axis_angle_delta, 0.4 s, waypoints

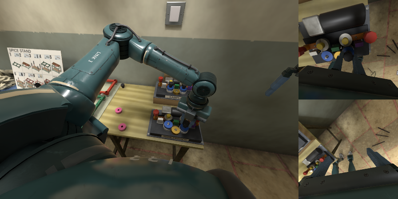R 546 -194 263, 0 0 -100, 0 -100 0, 110. L 397 56 94, 0 0 -100, 2 -100 0, 28. Base. Camera 96 48 479, 59 42 -69, 58 -81 0

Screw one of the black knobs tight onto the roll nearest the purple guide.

right position: 0.0 0.0 0.0
left position: 0.1 -0.1 -0.1; rotation: -0.01 0.01 -1.00 53.2; gripper: 2.2
